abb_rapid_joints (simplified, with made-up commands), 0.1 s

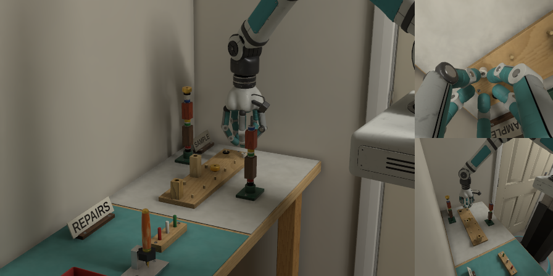R joints 23 55 81 0 44 -30, 634 -239 62, 0 0 -100, 99 12 0, 24, tips 0 -20 146, 19 -6 146, 12 16 146, -12 17 146, -19 -6 146. Torso joints 824. Camera -236 1257 683, 52 -79 -34, -84 -55 0
MoveAbsJ [22.6,55.0,81.2,-0.2,43.6,-29.5], v10, fine, tool0;
g_MoveTo 24.5;
Set_thumb [0.0,-20.4,146.4];
Set_index [19.0,-6.1,146.1];
Set_middle [11.6,15.9,146.2];
Set_ring [-12.0,16.7,146.5];
Set_little [-19.4,-6.4,146.1];
Set_torso [824.5];

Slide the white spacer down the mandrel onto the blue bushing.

MoveAbsJ [22.6,56.8,80.6,-0.2,42.6,-29.5], v100, fine, tool0;
g_MoveTo 24.4;
Set_thumb [0.0,-20.2,146.2];
Set_index [19.4,-6.2,146.3];
Set_middle [11.8,16.3,146.4];
Set_ring [-12.3,17.0,146.6];
Set_little [-19.8,-6.4,146.3];
